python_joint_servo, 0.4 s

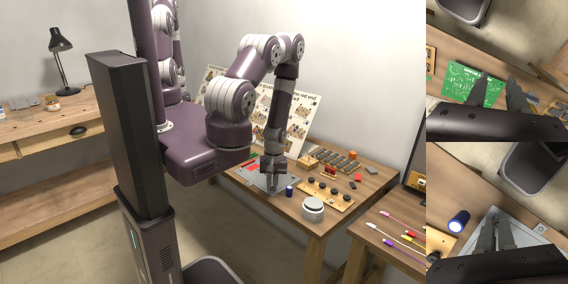R joints -14 57 26 115 0 -17 -32, 302 -126 27, 0 0 -100, -72 70 0, 12. L joints 51 21 39 109 0 11 -34, 247 420 159, 0 0 -100, -30 96 0, 36. Torso joints 802. Base. Camera -352 -701 678, 50 73 -47, 81 -59 -5
right.servo_j([-0.250, 0.988, 0.450, 2.001, -0.001, -0.296, -0.550])
right.gripper.move(0.012)
left.servo_j([0.893, 0.365, 0.685, 1.899, 0.001, 0.197, -0.593])
left.gripper.move(0.036)
torso.move(0.802)
base.move(0.000, 0.000, 0.000)

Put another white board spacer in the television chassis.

right.servo_j([-0.248, 1.008, 0.453, 1.982, -0.007, -0.302, -0.548])
right.gripper.move(0.000)
